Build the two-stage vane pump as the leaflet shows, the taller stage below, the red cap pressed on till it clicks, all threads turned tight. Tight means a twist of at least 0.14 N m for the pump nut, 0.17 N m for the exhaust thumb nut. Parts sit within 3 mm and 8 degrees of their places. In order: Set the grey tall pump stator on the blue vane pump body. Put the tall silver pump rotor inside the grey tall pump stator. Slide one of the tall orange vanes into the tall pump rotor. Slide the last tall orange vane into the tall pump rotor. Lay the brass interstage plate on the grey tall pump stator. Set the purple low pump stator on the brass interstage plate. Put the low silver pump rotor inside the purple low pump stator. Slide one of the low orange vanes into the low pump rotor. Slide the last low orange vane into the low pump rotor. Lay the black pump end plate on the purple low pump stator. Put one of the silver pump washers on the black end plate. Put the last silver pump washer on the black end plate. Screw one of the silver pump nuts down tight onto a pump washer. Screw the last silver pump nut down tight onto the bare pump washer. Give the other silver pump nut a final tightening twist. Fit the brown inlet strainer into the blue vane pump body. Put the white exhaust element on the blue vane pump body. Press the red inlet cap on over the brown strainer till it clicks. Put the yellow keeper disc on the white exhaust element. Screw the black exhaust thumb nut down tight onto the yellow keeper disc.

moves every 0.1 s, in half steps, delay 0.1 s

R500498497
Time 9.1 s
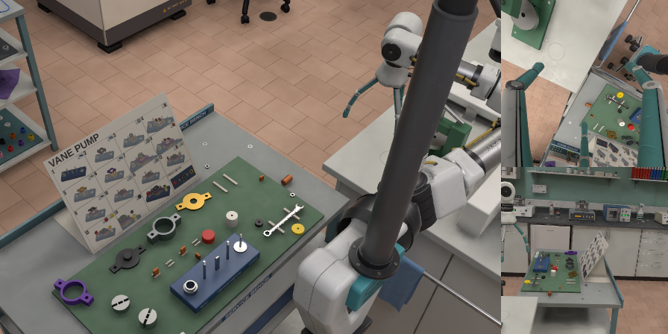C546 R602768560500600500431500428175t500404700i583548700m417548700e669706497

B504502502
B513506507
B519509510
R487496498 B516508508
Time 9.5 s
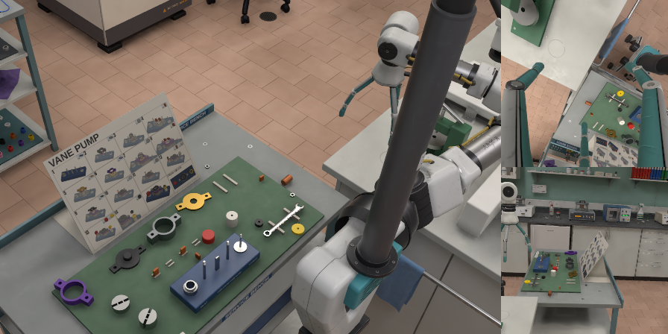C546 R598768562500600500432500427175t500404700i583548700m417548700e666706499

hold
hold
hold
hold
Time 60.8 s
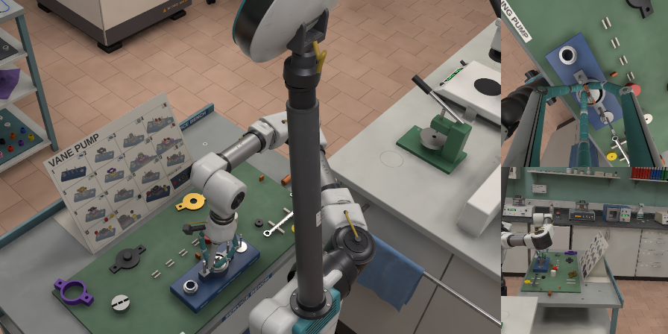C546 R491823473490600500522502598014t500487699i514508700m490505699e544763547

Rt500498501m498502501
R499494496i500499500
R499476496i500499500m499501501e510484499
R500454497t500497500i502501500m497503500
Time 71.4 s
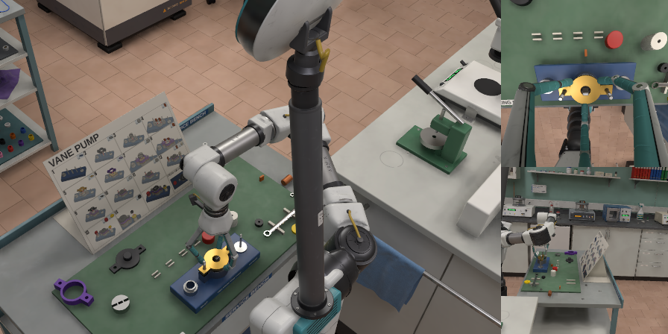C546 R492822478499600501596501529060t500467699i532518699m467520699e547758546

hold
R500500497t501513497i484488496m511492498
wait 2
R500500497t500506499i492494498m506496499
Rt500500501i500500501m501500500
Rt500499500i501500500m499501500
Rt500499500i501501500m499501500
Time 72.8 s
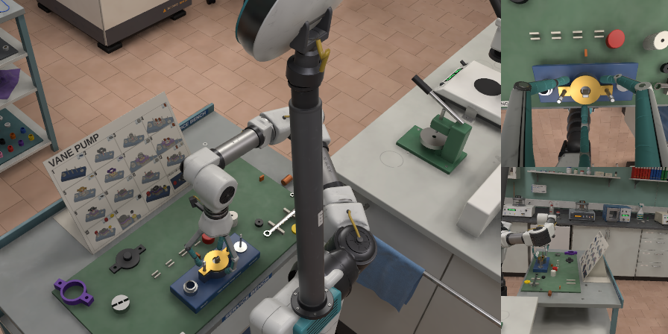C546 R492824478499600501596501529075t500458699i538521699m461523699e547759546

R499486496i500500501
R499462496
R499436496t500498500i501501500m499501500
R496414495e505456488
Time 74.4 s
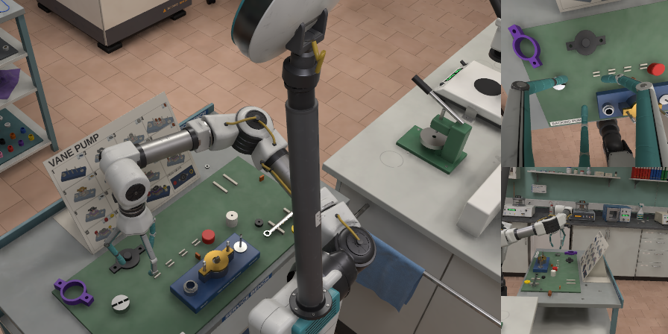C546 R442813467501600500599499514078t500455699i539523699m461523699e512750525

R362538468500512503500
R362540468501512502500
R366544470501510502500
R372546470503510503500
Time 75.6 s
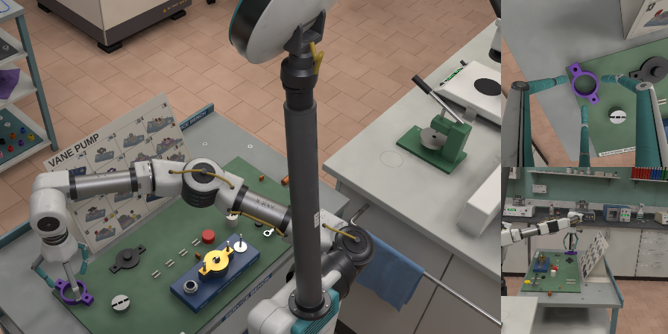C546 R400829459500600500600500504078t500455699i539523699m461523699e484763490

hold
hold
R503498500
hold
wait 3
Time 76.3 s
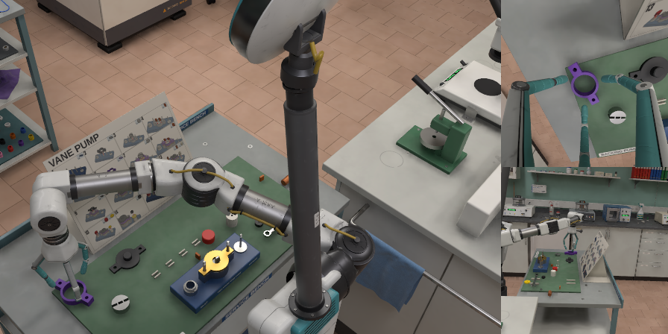C546 R400829459500600500600500504078t500455699i539523699m461523699e484763491

R503514497
R504530499
R504540499
R503538497
R503526497
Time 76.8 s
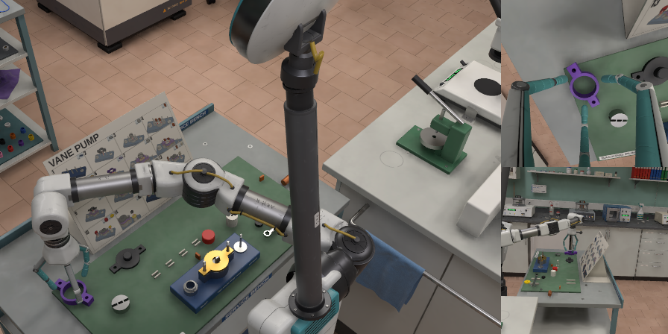C546 R400833459500600500600500504078t500455699i539523699m461523699e484765492

hold
hold
Rt500503500i498499500m502499500
Rt500505500i496497500m504497500
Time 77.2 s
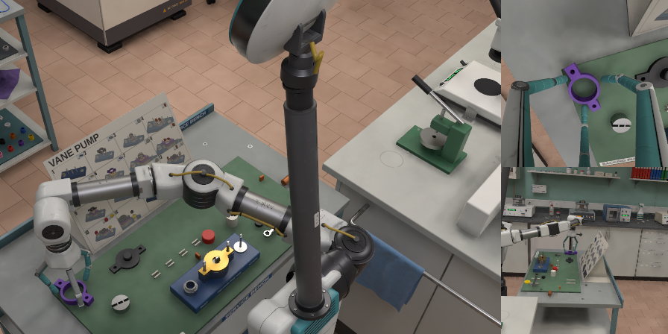C546 R401836459500600500600500504078t500455699i539523699m461523699e484766492

hold
Rt500505500i496498500m504498500
Rt500504500i496498500m504498500
Rt500504500i496498500m504498500
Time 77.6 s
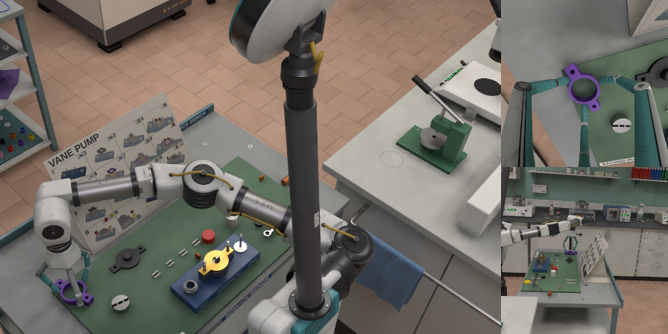C546 R401837459500600500600500504068t500460699i535520699m465520699e484766492

Rt500499500i496498500m504498500
R502498499t500501500i499499500m501499500
Rt500507499i492496499m508495499
Rt500513498i486492497m514492497
R502496499t500515497i482490496m518489496
R502484499
R502468499
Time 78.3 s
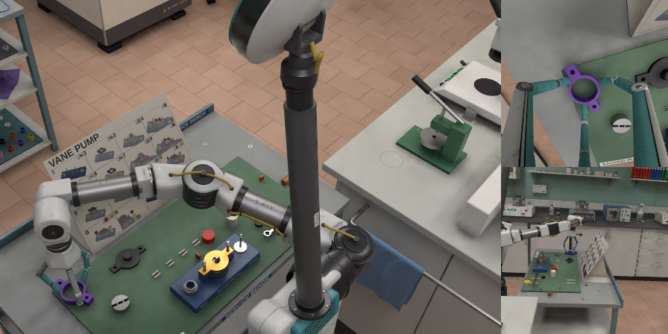C546 R400837459500600500600500504061t500463699i531519699m468519699e484766492

R502456499i484489496
R503454497
R503464497
hold
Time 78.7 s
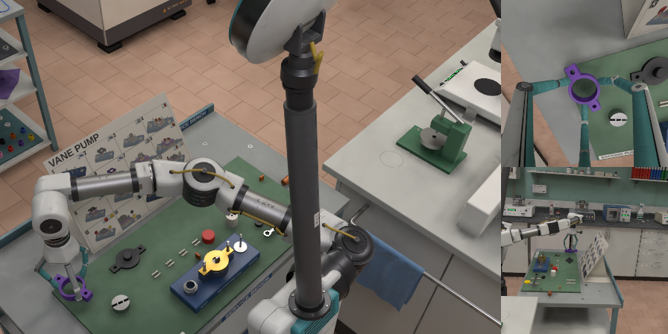C546 R400831459500600500600500504061t500463699i531518699m468519699e484764492

hold
hold
hold
R517480501500494500500
R536466506500488500500
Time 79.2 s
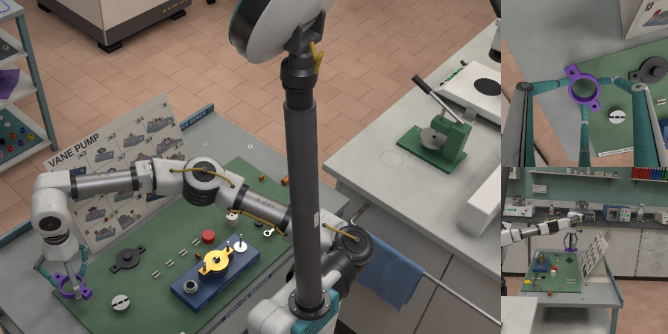C546 R401829459500600500600500504061t500463699i531518699m468519699e484763491

R567452514500474500500
R593448520500462500500
R615448523500452500500
R627450526499444498500
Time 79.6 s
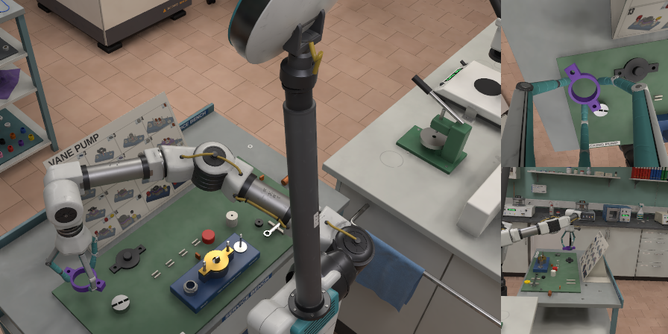C546 R411822461499600500598501519061t500463699i531518699m468519699e489758500

R634452528499442498500
R637454528500440497500
R640456528500440497500
R638458526500440497500
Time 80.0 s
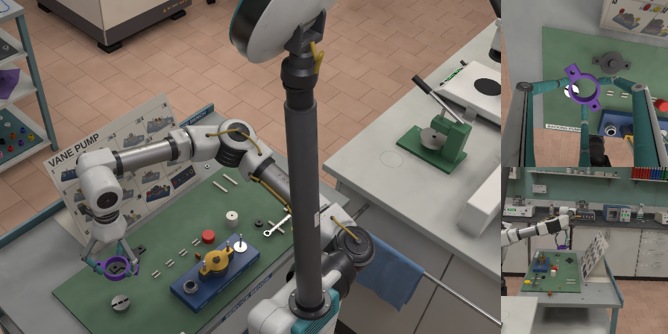C546 R432815466499600500587501549061t500463699i531518699m468519699e502754517

R636458526500440497500t500513498m517488496e588490575
R636458526500440497500e590488568
R636456526502440499500e591492564
R637458525500440497500
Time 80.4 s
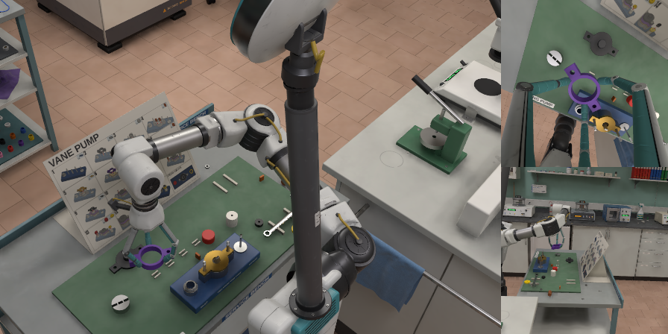C546 R454809470499600500566501575061t500463699i531518699m468519699e516752529

R637464528500440497500e602494558
R636474526500440497500e608490552
R630488526500446497500e607496548
R620506521500456497500
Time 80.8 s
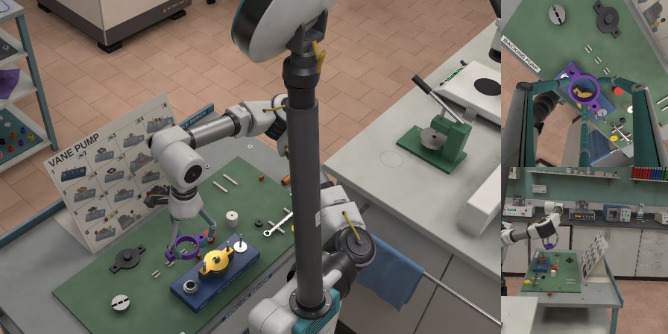C546 R477804475499600500537500593061t500463699i531518699m468519699e533750538

R594522517500470497500
R564530511
R537522503
R517512499
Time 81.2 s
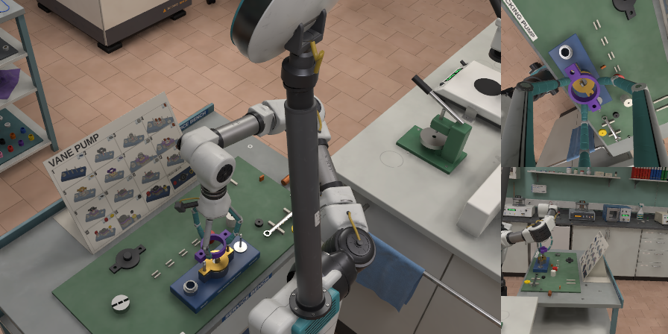C546 R492807478500600500521500598061t500463699i531518699m468519699e546752544

hold
hold
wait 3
R499498496
Rm516487496
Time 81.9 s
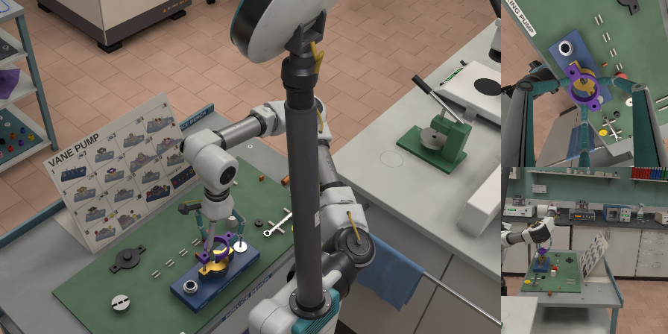C546 R493809478500600500521500598061t500463699i531518699m468518699e547754545

R497496497
R497496497
hold
Rm517489496
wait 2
R502498496501500502500
R502500496500500503500
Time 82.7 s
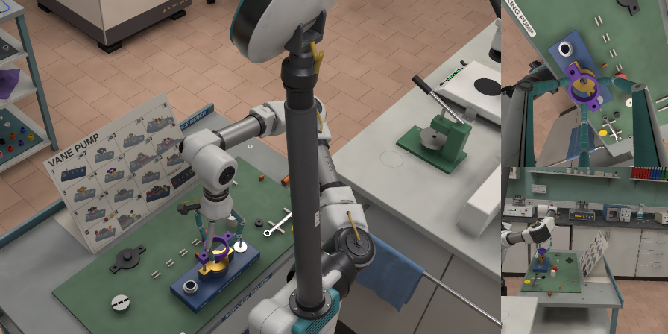C546 R492808478500600500521500598061t500463699i531518699m468518699e547754545

R502502496
R500502497
R500504497
R500506497
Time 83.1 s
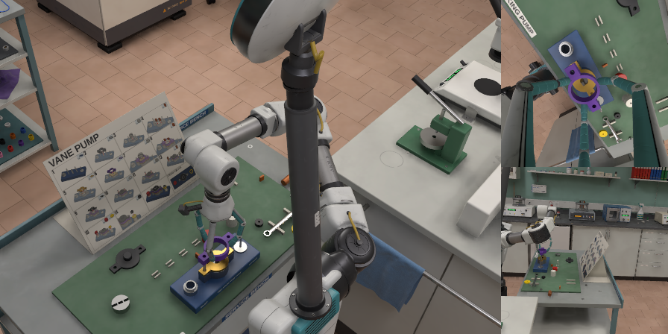C546 R493809478499600500521500598061t500463699i531518699m468518699e547754545

R500516497
R500528497
R500538497
R502542496
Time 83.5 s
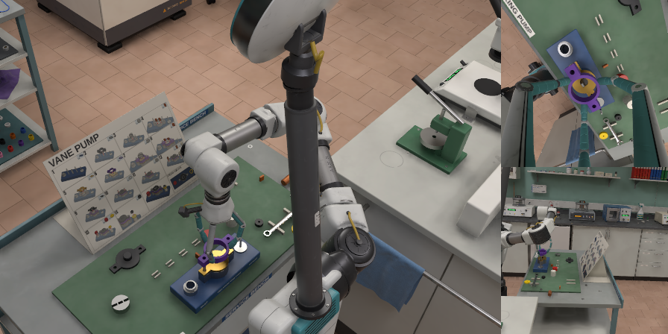C546 R492812478499600500521500598061t500463699i531518699m468518699e547756546

R502538496
R502530496
hold
Ri485489496
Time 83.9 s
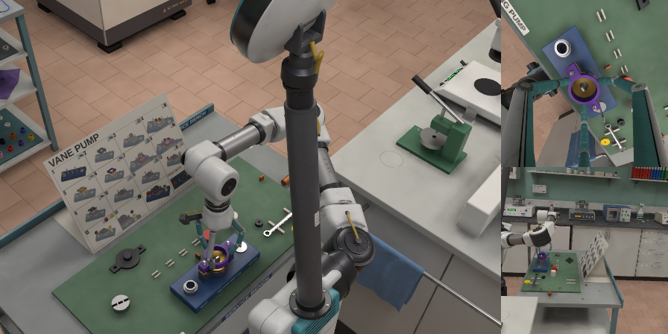C546 R493818478499600500521500598061t500463699i531518699m468518699e547759547

R499500496
Re510498502
hold
hold
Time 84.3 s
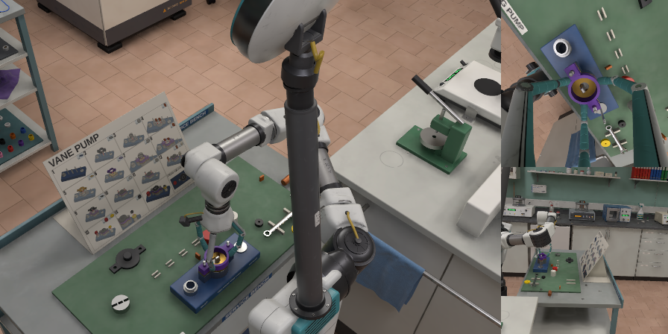C546 R493820478499600500521500598061t500463699i531518699m468518699e547760547

hold
Rt500507499i492495498m509495498
R500500497t500501500i500500501m500500501
Rt500499500i501500500m499500500
Rt500499500i501501500m499500500
Rt500498500i502501500m498501500
Rt500497500i502501500m498501500
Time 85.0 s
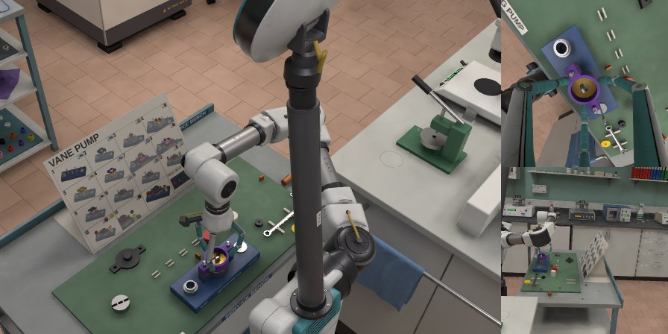C546 R493820478499600500521500598065t500461699i533519700m466519700e547759547

Rt500495500i505503500m496502500
Rt500497500m497502500
hold
hold
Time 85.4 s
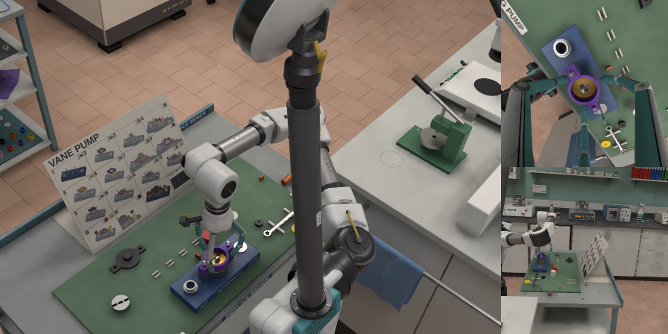C546 R493820478499600500521500598075t500456699i538521700m462521700e547759547

R500486497
R500464497
R495440494t500505501i495498500m505498500
R487424490500502500500
R463426481500504500500t500505500i495498500m505498500
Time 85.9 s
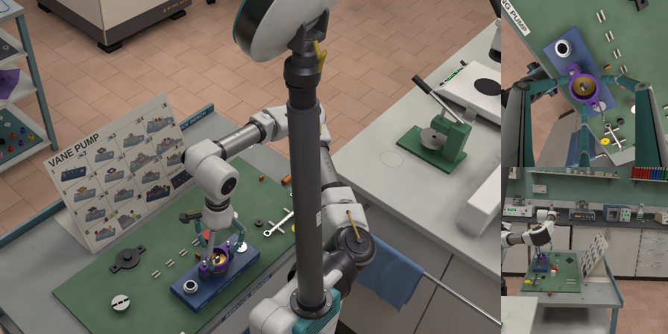C546 R492816478499600500521501598073t500458699i537521700m463521700e547757546

R432438466502510499500t500501500i499499500m501499500
R404458453502514499500t500510498i488493498m512493498e413464453
R385478443502516499500t500503500i498499500m502498500e398468442
R377500439500518500500t500508499i491495498m509495498e401482443
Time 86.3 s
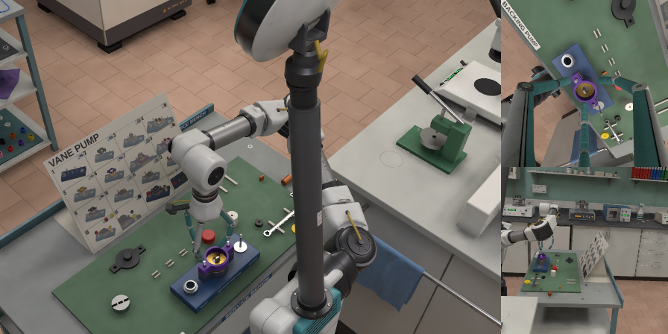C546 R484805474500600500525500597058t500464699i530518699m470517699e538751541

R378524441500518500500t500497501i504502501m496502501e401500443
R381544444501516502500e408510445
R384558444501516502500
R387562444500516503500m498501500
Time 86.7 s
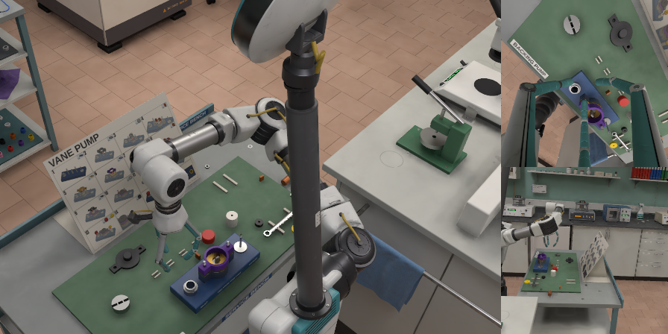C546 R464808465501600500535500594054t500466700i529517699m471516700e521749531

R387566444500516503500
R391566449500516503500
R399566452500514503500
R417564458501510502500
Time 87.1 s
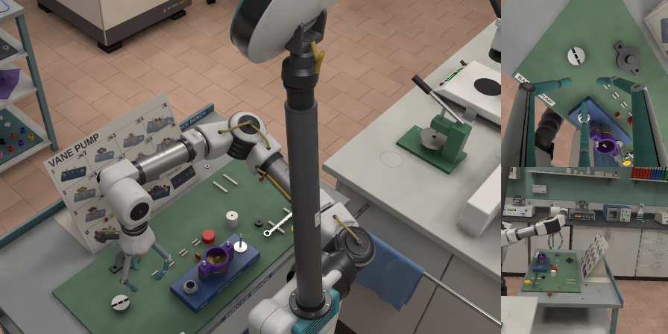C546 R445818457501600500543500590058t500465700i530518700m470517700e506753520

R437556470
R461542478
R480524488
hold
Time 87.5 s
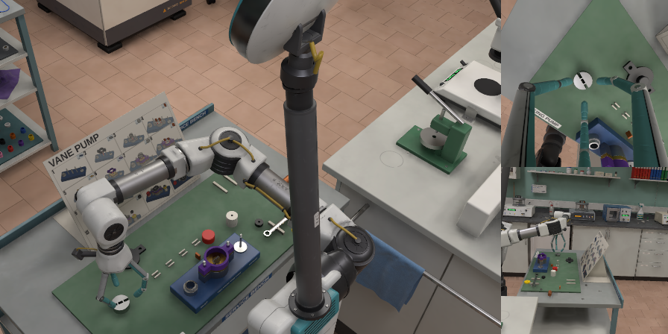C546 R433828452501600500547499588058t500465700i530518700m470517700e497758513

hold
hold
hold
R499512496500502500500
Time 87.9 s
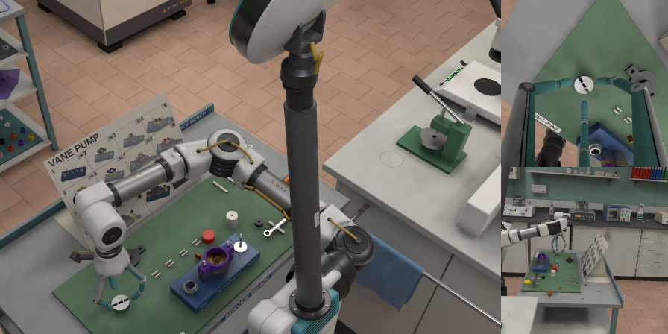C546 R432829451500600500547500588058t500465700i530518700m470517700e497759512

R499526496
R499534496500502500500
R500532497
R500522497
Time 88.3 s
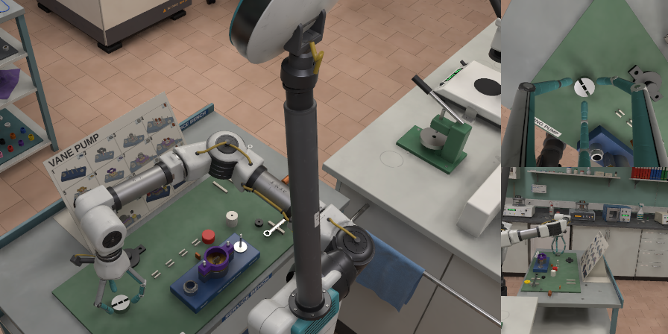C546 R432833451500600500548500588058t500465700i530518700m470517700e496760512

hold
hold
Rt500503500i497498500m503499500
Rt500505500i495497500m505497500
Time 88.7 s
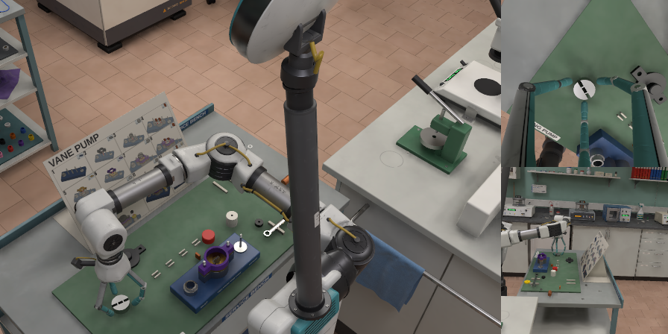C546 R432836451500600500548500588057t500465700i530517700m470517700e496762513

Rt500505500
Rt500506500i495497500m504497500
Rt500506500i495497500m505497500
Rt500506500i495497500
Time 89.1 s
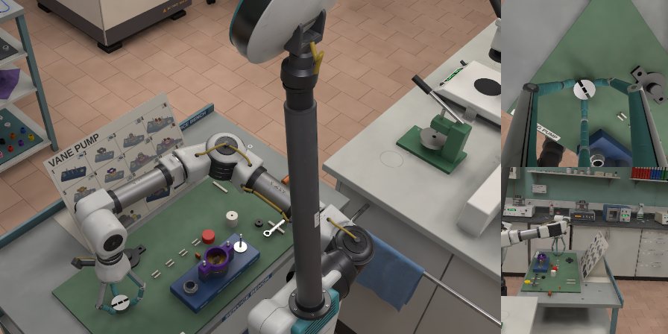C546 R432836451500600500548500588044t500472700i525514700m475514700e496762513

Rt500504499i495497499m505497499
Rt500508497i489493496m511493496
Rt500514496i482490494m518489494
Rt500514496i482490494m518489494
R500494497m518490494
R500482497
R500468497
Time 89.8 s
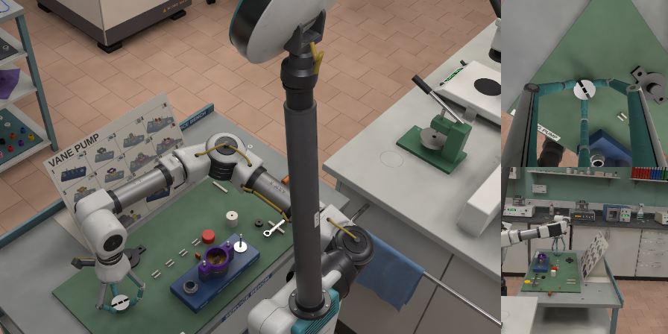C546 R432836451500600500548500588041t500474699i523513699m476514699e496762513

R500458497
R500454497
R502464499
hold
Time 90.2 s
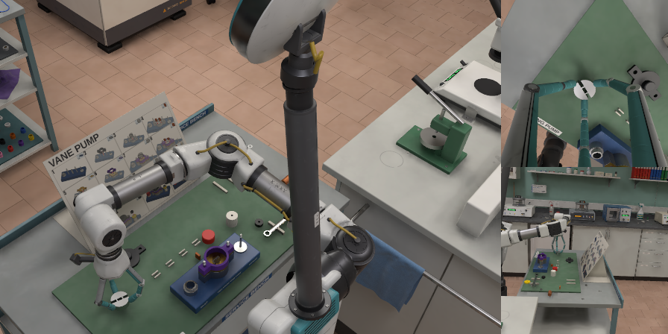C546 R432831451500600500548500588041t500474699i523513700m476514699e496759512

R500490497
hold
hold
hold
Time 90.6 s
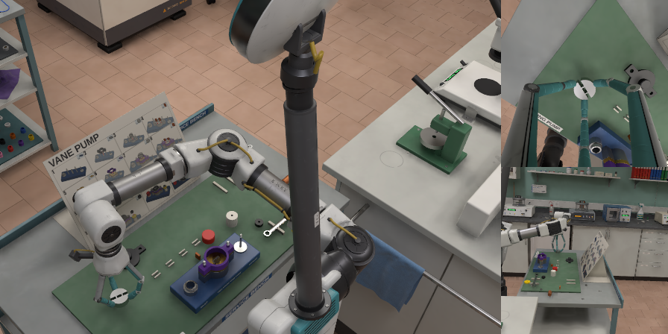C546 R432828451500600500548500588041t500474699i523513700m476514699e497758512

R515480503500498500500
R532462510500496500500
R559444523500492500500
R584434534500488500500e561466556
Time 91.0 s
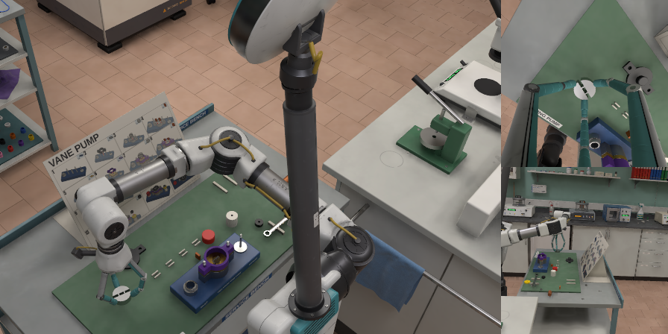C546 R435825452500600500547500588041t500474699i523513700m476514699e498757513

R603432544500484500500e576466567
R614430547500482500500e584464568
R619432551503482500500e591472570
R622434551502482499500e594478567
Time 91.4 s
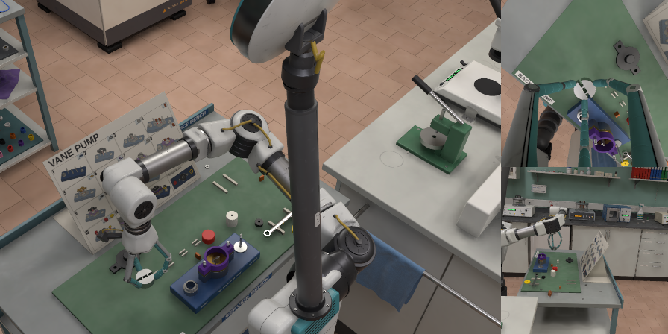C546 R451814459499600500539500592041t500474699i523513700m476514699e509751523

R622436551502482499500
R624438549502482499500
R625452551502480499500
R626472552502480499500
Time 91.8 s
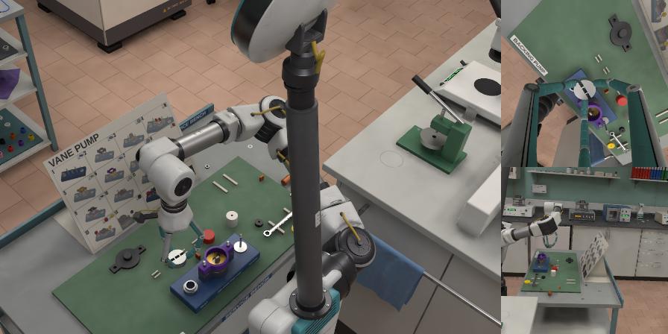C546 R471805468498600501529500596041t500474699i523513700m476514699e525748533

R617506547502484499500e602524555
R598536540502488499500e591534548
R567552527
R541554515
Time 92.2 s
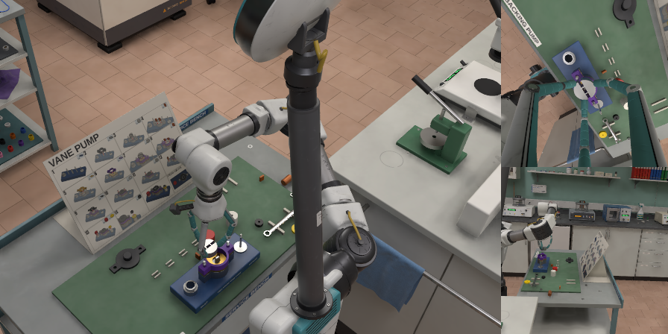C546 R489806476498600501521499598041t500474699i523513700m476514699e542750542

R520540504
hold
hold
hold
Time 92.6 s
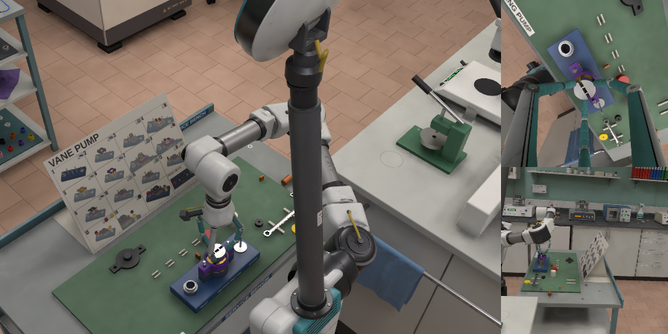C546 R493812477498600501520499598041t500474699i523513700m476514699e546755545

hold
R500498497
R502500496502500499500
R502502496
R500504497
R500504497
